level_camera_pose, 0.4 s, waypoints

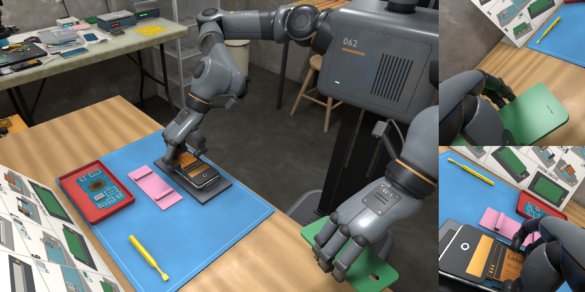R -85 521 613, 8 100 -5, -84 4 -54, 26, tips 17 18 108, 27 75 109, 6 45 64, -14 43 57. L 199 444 310, 1 100 0, 89 -1 47, 67, tips 17 -6 124, 28 -90 125, 6 -90 125, -16 -90 121. Camera 1355, 0 61 79, 100 1 0
R479630403508600495416504446026t500500500i500500500m500500500r500500500 L550611328501600500589499547067t500500500i500500500m500500500r500500500

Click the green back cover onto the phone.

R479631404508600495416504446027t500499500i500501500 L543612334501600500589499547051t502472497i501515500m499509499r498504500
